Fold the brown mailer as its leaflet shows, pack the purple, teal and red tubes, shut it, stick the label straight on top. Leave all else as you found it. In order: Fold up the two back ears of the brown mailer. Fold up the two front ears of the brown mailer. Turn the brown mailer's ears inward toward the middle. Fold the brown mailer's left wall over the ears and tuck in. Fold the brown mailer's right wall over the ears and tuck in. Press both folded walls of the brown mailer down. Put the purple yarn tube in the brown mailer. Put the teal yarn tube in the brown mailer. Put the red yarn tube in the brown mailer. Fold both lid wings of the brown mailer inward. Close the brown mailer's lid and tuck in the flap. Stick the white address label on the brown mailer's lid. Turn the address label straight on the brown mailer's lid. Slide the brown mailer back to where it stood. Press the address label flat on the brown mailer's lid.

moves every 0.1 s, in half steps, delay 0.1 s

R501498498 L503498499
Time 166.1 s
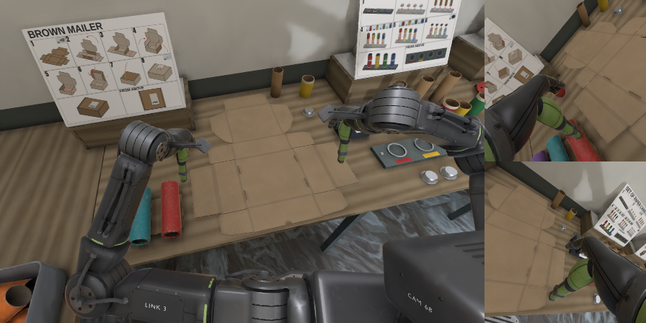C553 R562612353499600500505500600096t515488623i521606624m504606625r487607622l472604602e631597330 L461625346501600500495500400096t515512623i521394624m504394625r487393622l472396602e432621268

R501494498 L503494499
R503484499e498486499 L501484498e500490500
R504472498e500472500 L501470498e501478503
R504458498e499460502 L503456499e500462500
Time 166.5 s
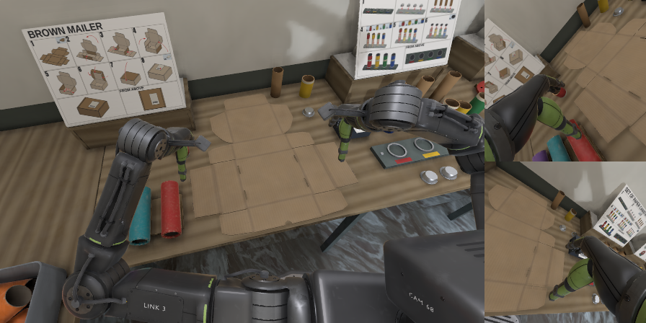C553 R562609353500600499504501600096t515488623i521606624m504606625r487607622l472604602e631594329 L461622346501600500495500400096t515512623i521394624m504394625r487393622l472396602e432617268

R503450499e496454499 L503446499e499448497
R501450498e496454499 L503448499e501448496
R501452498e496456499 L501452498e499454497
R501458498e497460501 L501460498e501466503
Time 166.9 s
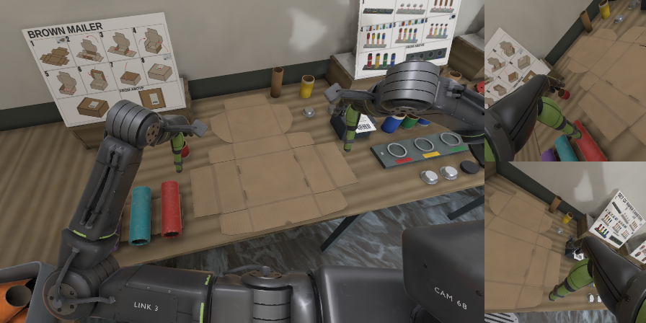C553 R562598353500600499504501600096t515488623i521606624m504606625r487607622l472604602e630584329 L461611346501600500495500400096t515512623i521394624m504394625r487393622l472396602e432606267

R501458498e497458501 L503456499e499462502
R501458498e498456499 L503454499e501462503
R504458498e498458499 L504456498e500462500
R504462498e499464502 L504462498e499470502
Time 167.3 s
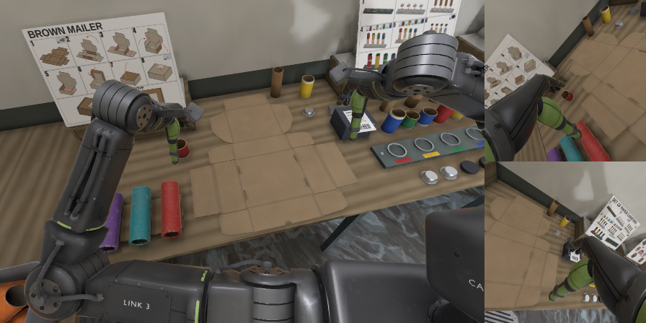C553 R562589353500600499504501600096t515488623i521606624m504606625r487607622l472604602e631575329 L462601347501600500495500400096t515512623i521394624m504394625r487393622l472396602e432597267

R502458497e497460501 L502458497e499464502
R501458498e497458501 L501458498e501464503
R501456498e497458501 L501456498e500462500
R502460497e499460502 L503460499e499468504
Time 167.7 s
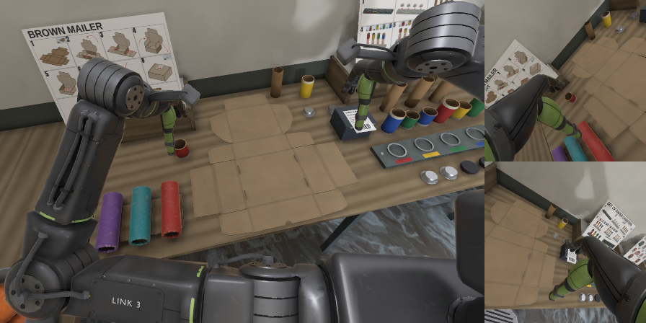C553 R562581353500600499504501600096t515488623i521606624m504606625r487607622l472604602e630566329 L461594346501600500495500400096t515512623i521394624m504394625r487393622l472396602e432588267

R502470497e501466503 L503468499e501486510
R504486498 L504482498
hold
R502498497 L502498497
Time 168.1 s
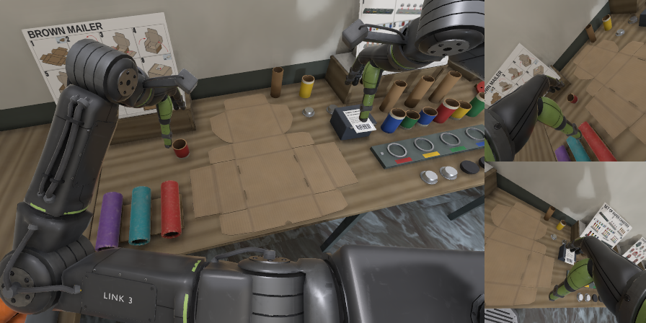C553 R562578353500600499505501600096t515488623i521606624m504606625r487607622l472604602e631562330 L462590347501600500495500400096t515512623i521394624m504394625r487393622l472396602e432586269

hold
hold
hold
B500502507
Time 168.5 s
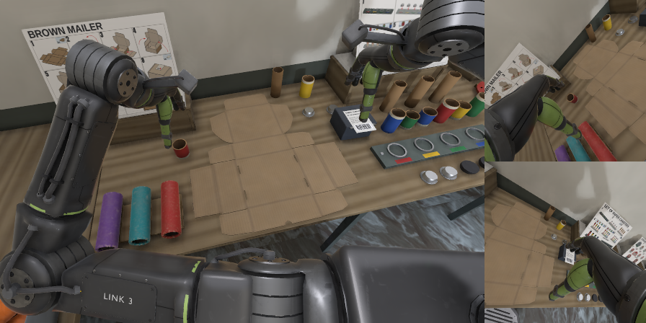C553 R562577353500600500505501600096t515488623i521606624m504606625r487607622l472604602e631562330 L461590346501600500495500400096t515512623i521394624m504394625r487393622l472396602e432586268

B499508521
B497514539
B495519553
B495521561
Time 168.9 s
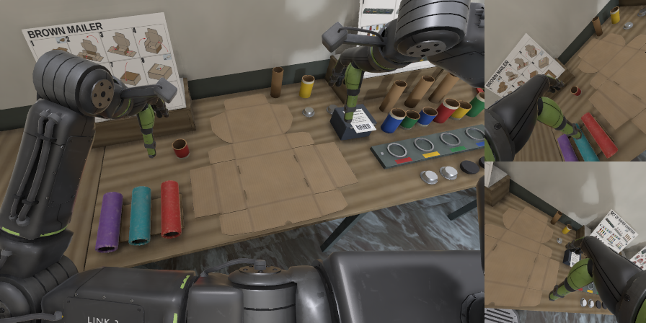C553 R542577350500600499492501600096t515488623i521606624m504606625r487607622l472604602e616562335 L443590331501600500508500400096t515512623i521394624m504394625r487393622l472396602e425586254

B495522560
B496519553
B497514540
B498508523
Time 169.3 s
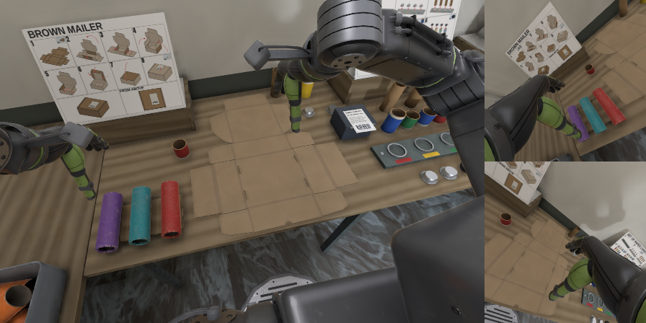C553 R519577344500600500477500597096t515488623i521606624m504606625r487607622l472604602e594562340 L424590311501600500522500403096t515512623i521394624m504394625r487393622l472396602e418585229

hold
L506496502
hold
hold
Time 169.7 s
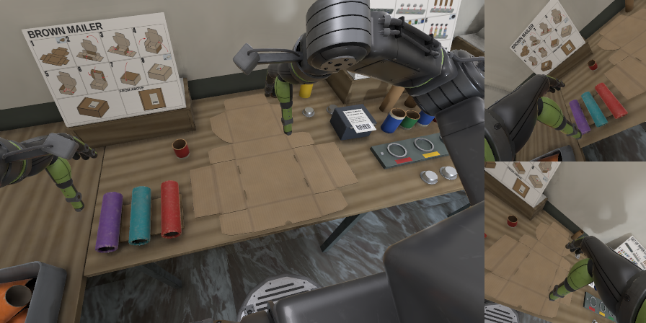C553 R519577344500600499477501597096t515488623i521606624m504606625r487607622l472604602e592562341 L425590311500600500523500403096t515512623i521394624m504394625r487393622l472396602e417585227

hold
hold
hold
hold
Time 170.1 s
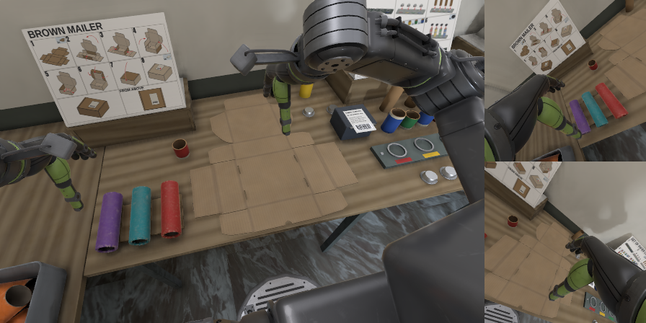C553 R519577344500600499477500597096t515488623i521606624m504606625r487607622l472604602e592562341 L424590310501600500523500403096t515512623i521394624m504394625r487393622l472396602e417586227

R521514516504484501500t500505501i500495501m500494500r500494500l500496502e540500505 Lt500495501i500505501m500506500r500506500l500504502
R534530532510468499500t500512501i500488501m500488500r500488500l500491505e582500506 Lt500489501i500512501m500512500r500512500l500509505
R544536539512464501500t500513501i500486501m500488500r500488500e595512505 Lt500487501i500514501m500512500r500512500
R544534539511464502500t500513500i500489500m500488500r500488500l501494503e586530504 Lt500487500i500511500m500512500r500512500l500506503
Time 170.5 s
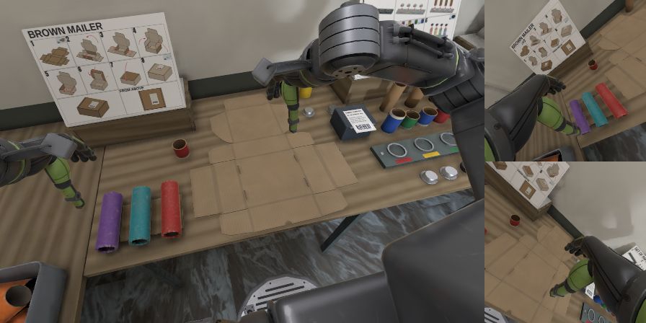C553 R524582350499600505460495591081t515499624i521594626m504596625r488596622l472597606e606563341 L424590311501600500523500403081t515502624i521406626m504404625r488404622l472403606e417586227

R542534538512464501500t500512500i500489500m500488500r500488500l501491503 Lt500488500i500511500m500512500r500512500l501509503
R541536536512462501500t500512500i500489500m500488500r500488500l501490502 Lt500488500i500511500m500512500r500512500l501510502
R539536538512462501500t500513500i500489500m500488500r500488500l500489501e567564496 Lt500487500i500511500m500512500r500512500l500511501
R541536539512464501500t500511500i500488500m500488500r500488500l500487500 Lt500489500i500512500m500512500r500512500l500513500
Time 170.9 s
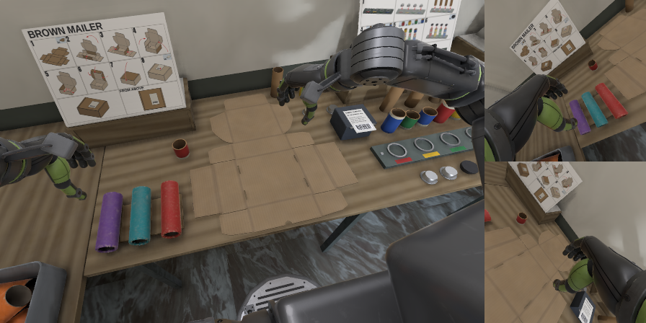C553 R532590359496599514436487576052t515514624i521580626m504581625r488581622l473585609e622574341 L424590310501600500523500403052t515487624i521420626m504419625r488419622l473415609e417586227

R544536539512464503500t500509500i500488500m500488500r500488500l500488500 Lt500491500i500512500m500512500r500512500l500512500
R544534539512464503500t500508500i500494500m500495500r500495500l500490500 Lt500491500i500506500m500505500r500505500l500507500
R542534538512464501500t500502500i500496500m500495500r500495500 Lt500498500i500504500m500505500r500505500l500505500
R541536539512464501500t500503500i500498500 Lt500497500i500502500l500504500
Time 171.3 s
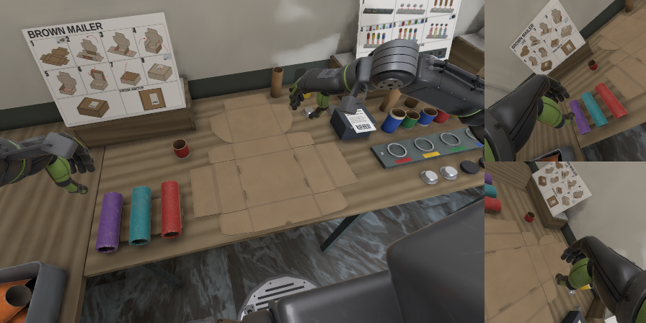C553 R542599369490597522416480551031t515523625i521569626m504570625r488570622l473571609e636585337 L424590310501600500523500403031t515477625i521431626m504430625r488430622l472428609e417586227

R541538539512464501500t500503499i500496499r500498500l500499500 Lt500497499i500504499l500503500
R543536540512462501500t501514497i500492498m500496499 Lt501486497i500508498m500504499
R544534539512462501500t500501500i500501500m500499500 Lt500499500i500499500m500501500
R544536539512464501500i500503501 Li500497501
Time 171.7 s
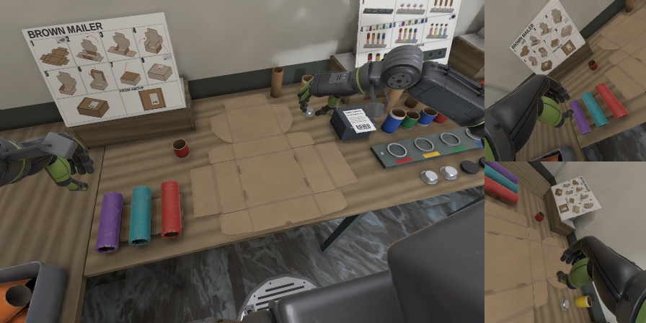C553 R549606378483595526407476527019t516531623i521564624m504566625r488568622l473571609e645592331 L424590311501600500523500403018t516469623i521436624m504434625r488432622l472430609e417586228

R541536539512464501500i500504501 Li500496501m500498500
R541536539512462501500m500501500 Lm500499500
R543536540512462501500
R542538542514462500500
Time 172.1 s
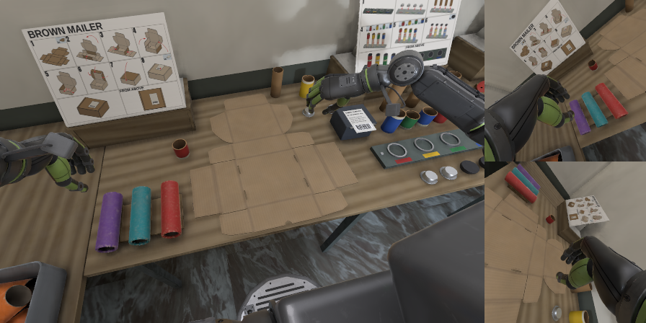C553 R558615387475593528403474499027t515526624i521568625m504568625r488568622l473571609e647598329 L424590311501600500523500403027t515474624i521432625m504432625r488432622l472430609e417586228

R540544541514462500500
R538552540512464501500
R530574539508474498500
R517594535506482499500
